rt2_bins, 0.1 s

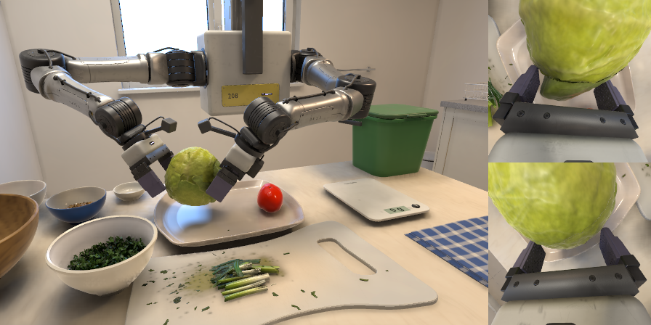R 431 -321 957, 26 50 -82, 88 -48 -1, 94. L 492 -203 957, -27 -49 -83, -88 48 1, 94. Camera 1110 -341 1214, -91 28 -31, 30 95 -2

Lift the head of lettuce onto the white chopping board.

0 139 135 136 128 128 133 0 136 136 136 128 128 134 0
